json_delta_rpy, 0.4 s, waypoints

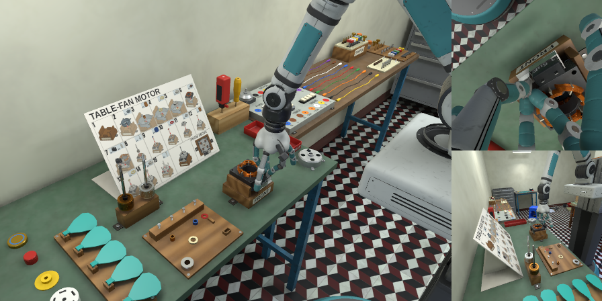R 464 83 108, 0 0 -100, 100 -2 0, 3, tips 0 -8 146, 89 -29 145, 6 8 146, -6 8 147, -89 -29 145. Base. Camera 4 819 761, 54 -62 -57, -74 -68 4

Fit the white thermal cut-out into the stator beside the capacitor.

{"arm": {"position": {"x": -0.8, "y": -0.4, "z": 8.4}, "rotation": {"roll": -0.1, "pitch": 0.1, "yaw": 0.0}, "grip": 0.00, "thumb": {"thumb_x": -0.5, "thumb_y": 14.1, "thumb_z": -8.9}, "index": {"index_x": -0.1, "index_y": 0.1, "index_z": 0.1}, "middle": {"middle_x": -9.7, "middle_y": -13.2, "middle_z": -10.0}, "ring": {"ring_x": 7.0, "ring_y": -8.3, "ring_z": -6.1}, "little": {"little_x": -0.6, "little_y": -0.1, "little_z": 0.1}}}
